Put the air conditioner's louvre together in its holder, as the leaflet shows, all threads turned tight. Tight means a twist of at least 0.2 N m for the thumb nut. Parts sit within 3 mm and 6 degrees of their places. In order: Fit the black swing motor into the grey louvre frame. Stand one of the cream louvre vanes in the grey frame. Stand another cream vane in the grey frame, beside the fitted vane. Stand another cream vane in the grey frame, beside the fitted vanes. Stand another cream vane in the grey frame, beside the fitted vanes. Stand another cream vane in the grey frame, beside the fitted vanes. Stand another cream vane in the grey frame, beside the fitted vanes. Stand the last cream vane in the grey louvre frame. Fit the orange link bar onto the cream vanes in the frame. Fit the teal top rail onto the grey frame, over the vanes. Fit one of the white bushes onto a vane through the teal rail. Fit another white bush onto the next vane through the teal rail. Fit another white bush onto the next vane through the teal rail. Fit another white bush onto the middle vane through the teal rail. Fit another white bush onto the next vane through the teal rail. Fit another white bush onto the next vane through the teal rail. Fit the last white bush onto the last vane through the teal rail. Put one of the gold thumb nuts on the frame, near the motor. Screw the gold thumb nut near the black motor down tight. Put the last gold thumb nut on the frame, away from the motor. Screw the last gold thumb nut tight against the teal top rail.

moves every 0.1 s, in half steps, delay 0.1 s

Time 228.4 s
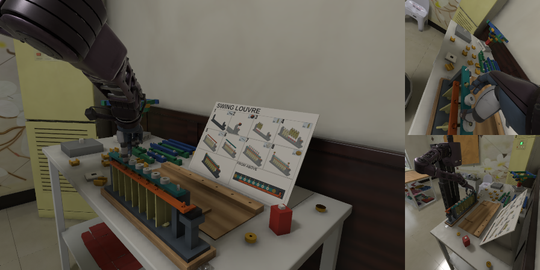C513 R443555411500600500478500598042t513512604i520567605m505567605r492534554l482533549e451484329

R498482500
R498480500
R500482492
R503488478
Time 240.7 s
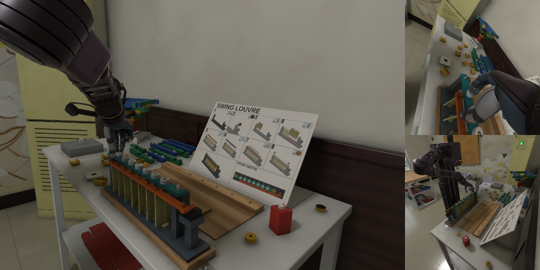C513 R436552411501600503495497600041t512512604i520566604m505565603r491533556l482533550e449486326

Rm501504504
Ri500501501
Rm501505505
hold
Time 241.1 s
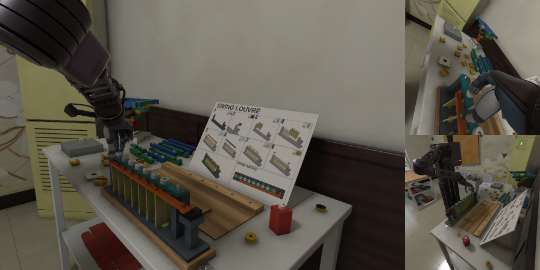C513 R436552411501600505495495600042t512512604i520566605m505566603r491533556l482533550e449486325

R502534498i500500501
R502532496
R502534496
R502534496i500502501m500505503
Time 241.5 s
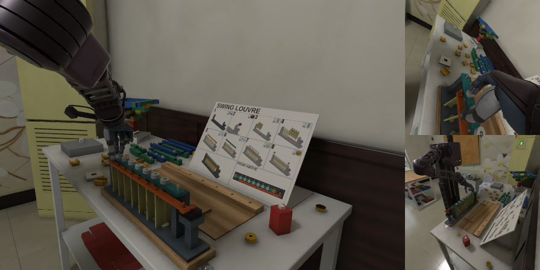C513 R436553411501600504495496600041t512512604i520566605m505565605r491533556l482533550e449487326

hold
Rm500506503
Ri500503501
R502528496m500507503
R502514496
R502502496
R502492500m500506503
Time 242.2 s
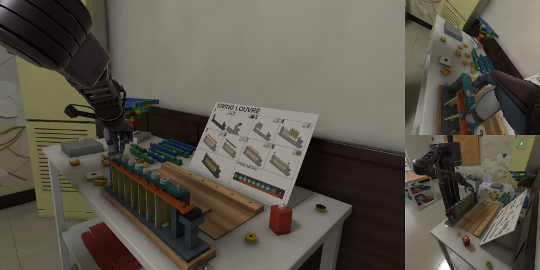C513 R436553411500600503496497600043t512512604i520568606m505567606r491533556l482533550e449486325

R500480502
R498468502i500499499m500502501
R498462502i500498499m500496498
R498464502m500495497
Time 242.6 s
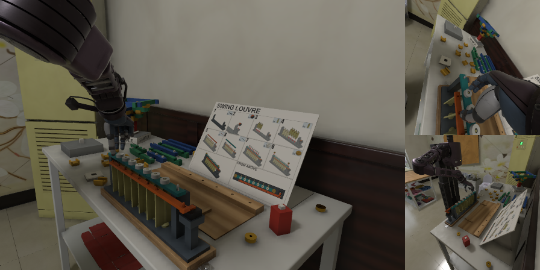C513 R436548410500600500496500600046t512512604i520568606m505572608r491533556l482533550e449485325

R498474502m500495498
Rm500498499
hold
hold
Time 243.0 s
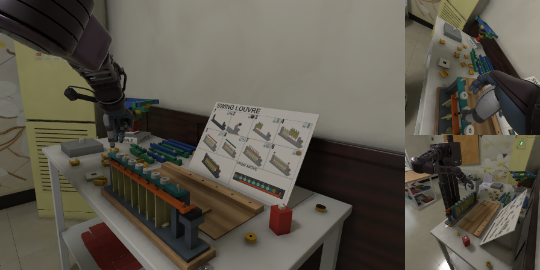C513 R436544410500600500496500600042t512512604i520567605m505567605r491533556l482533550e449482324

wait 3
R500502502
hold
hold
R498500502
hold
B501498500
B503492500
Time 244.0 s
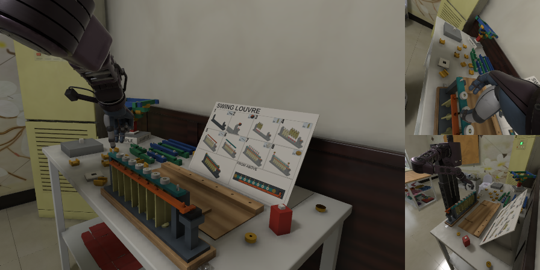C513 R437544411500600500496500600042t512512604i520567605m505567605r491533556l482533550e449483325

B507483500
B512473500
B516463500
B518456500
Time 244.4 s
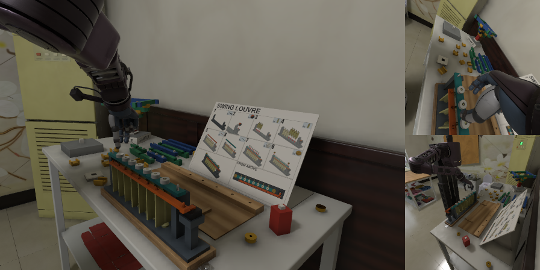C513 R442544408500600499496501600042t512512604i520567605m505567605r491533556l482533550e456482321

B521450499
B522447499
B523445500
B524444500
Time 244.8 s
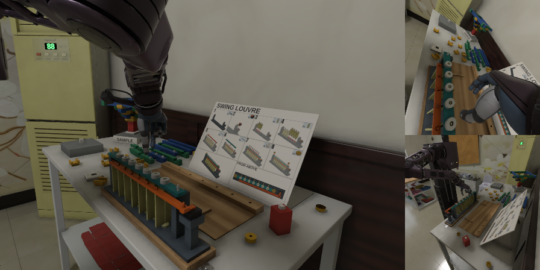C513 R464544398500600500496500600042t512512604i520567605m505567605r491533556l482533550e476482312

B523445500
B521449499
B519454499
B517460500
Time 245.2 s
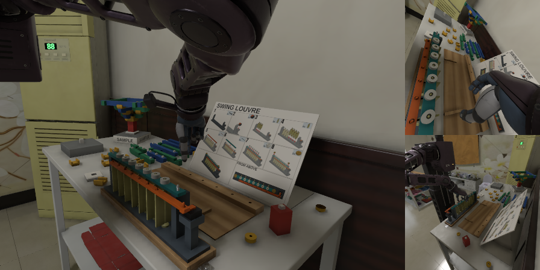C513 R488545387500600500496500600042t512512604i520567605m505567605r491533556l482533550e499483301

B514467500
B510476500
B506486500
hold
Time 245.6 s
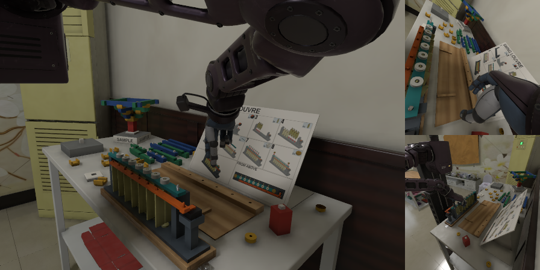C513 R502545380500600500496500600042t512512604i520567605m505567605r491533556l482533550e514483295

hold
hold
hold
hold
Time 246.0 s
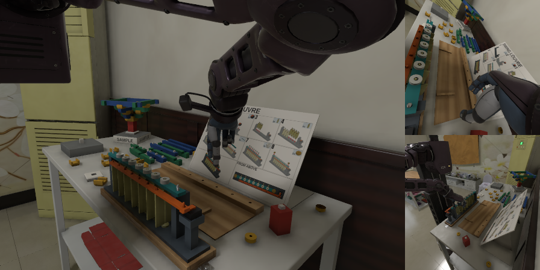C513 R502544380500600499496501600042t512512604i520567605m505567605r491533556l482533550e515483294

hold
hold
hold
R498500502
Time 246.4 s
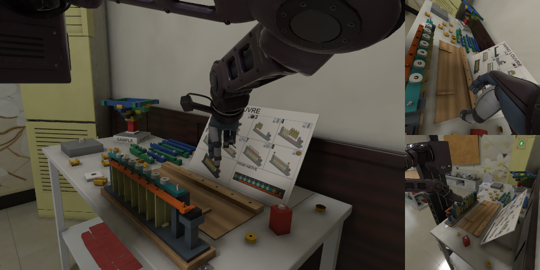C513 R503545380500600500496500600042t512512604i520567605m505567605r491533556l482533550e515483294

R498510500e500508498
R498524500e500522498
R498538500e498538498
R500548502e498546500
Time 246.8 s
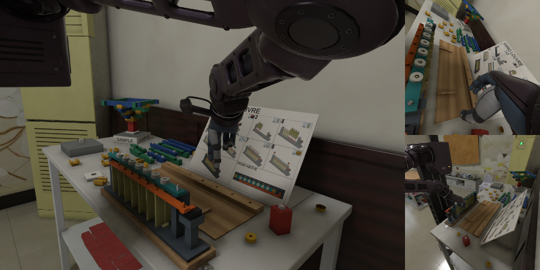C513 R503547380500600500496500600042t512512604i520567605m505567605r491533556l482533550e515484294

R498554502e500548502
R498554502e500548500
R498548502e500546498
R498544500e498546498
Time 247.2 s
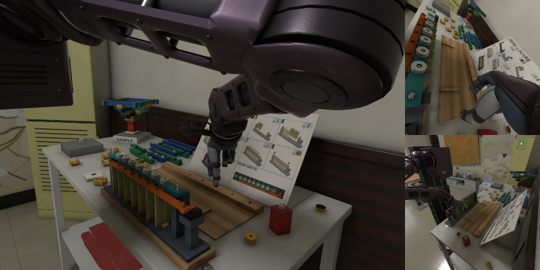C513 R503557380500600500496500600042t512512604i520567605m505567605r491533556l482533550e515494294

R498542500e498544498
R498542500e500542498
R500542502e500544498
R498546502e500546498
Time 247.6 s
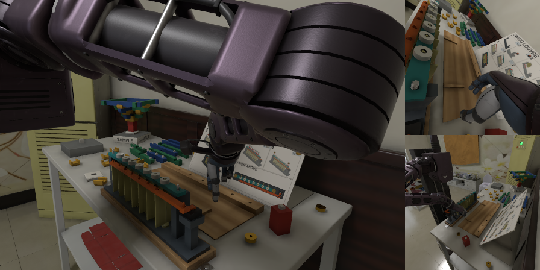C513 R503566380500600499496501600042t512512604i520567605m505567605r491533556l482533550e515503294

R498546502e500546498
R498542502e500544498
R498532500e500538496
R498518500e498524496
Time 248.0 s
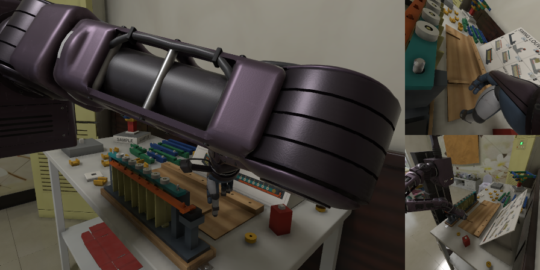C513 R503575380500600500496500600042t512512604i520567605m505567605r491533556l482533550e515512294

hold
hold
hold
hold
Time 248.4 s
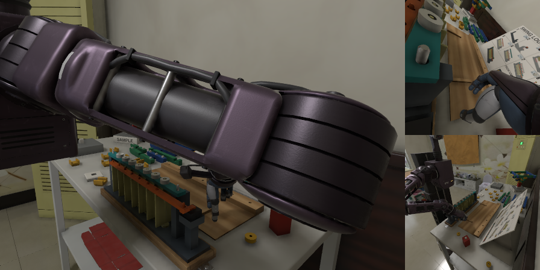C513 R503577380500600500496500600042t512512604i520567605m505567605r491533556l482533550e515515294

R516494507500506500500
R539488514500512500500
R571478526500522500500
R596472534500532500500
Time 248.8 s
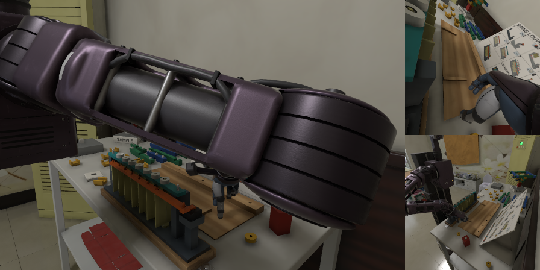C513 R508575382500600499501501600042t512512604i520567605m505567605r491533556l482533550e515515294

R616466539500538498500
R622464541500540498500
R626464543500540498500
R626464543500540500500e521494555
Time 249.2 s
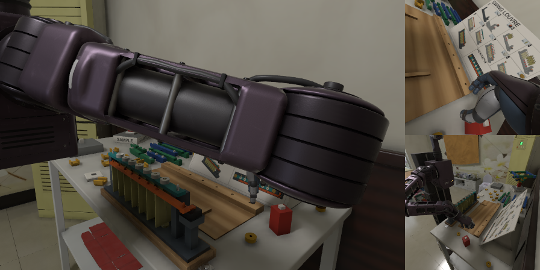C513 R531569389500600500526501596042t512512604i520567605m505567605r491533556l482533550e518514300

R628472544500542498500e520494563
R630484544500542498500
R628508544500542498500
R624530541500540498500
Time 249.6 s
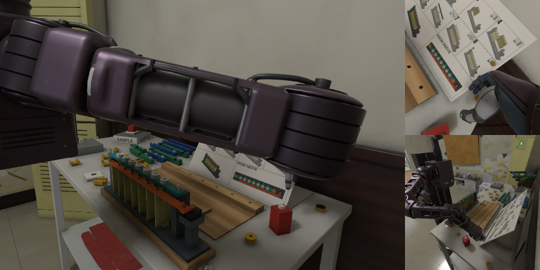C513 R556565398499600500552501585042t512512604i520567605m505567605r491533556l482533550e522513313

R614550539500538496500
R598560534500532496500
R569556524500524496500
R539542512500514496500
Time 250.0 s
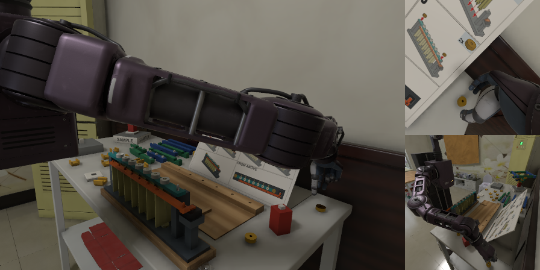C513 R578574405499600500570501571042t512512604i520567605m505567605r491533556l482533550e523518333

R516524505
R504512500
R500506500
hold
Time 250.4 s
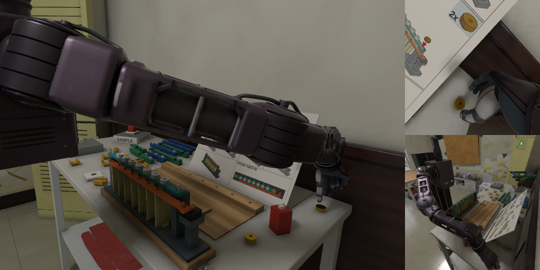C513 R581579406500600500573500568042t512512604i520567605m505567605r491533556l482533550e521521341

hold
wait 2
R496500500
hold
hold
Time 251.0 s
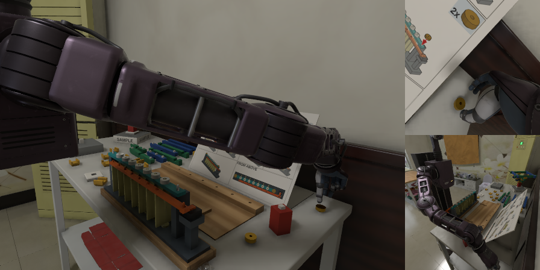C513 R581579406500600500573500568042t512512604i520567605m505567605r491533556l482533550e521521341

hold
hold
hold
R496496498
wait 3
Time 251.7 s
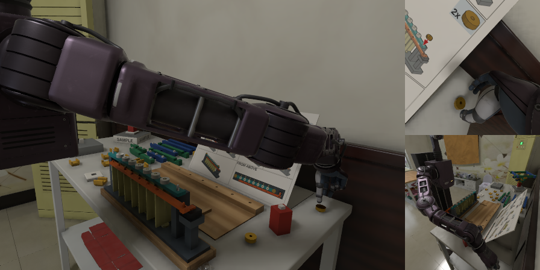C513 R581579406500600500573500568042t512512604i520567605m505567605r491533556l482533550e521521340

R496512500498502500500t501505500i500495500m500495500
R494526502
R494538502i500495500m500495500
R496536502t500504500i500495500m500495500
R496528500i500495500m500495500
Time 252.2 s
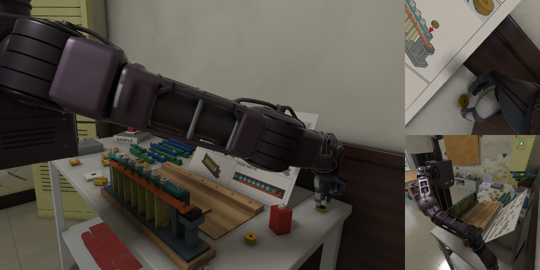C513 R581584406500600499574500567033t513516604i520562605m505562605r491533556l482533550e520523342

R496516500t500503500i500495500m500495500
Rt500504500i500495500m500495500
Ri500495500m500495500
Rt500504500i500495500m500495500
